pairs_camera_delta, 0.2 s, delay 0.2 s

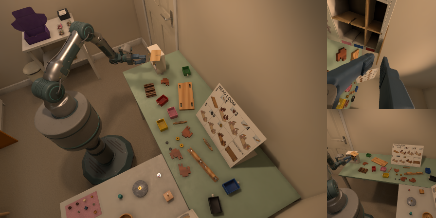R -148 -404 1472, 99 1 -14, -11 -56 -82, 20. Base. Camera 1164, -10 -56 -82

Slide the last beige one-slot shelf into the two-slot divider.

position x=+49 y=+8 z=-5 rotation rx=+0.0 ry=-0.8 rz=+0.6 | base forward=+0 left=+0 turn_left=+0.0
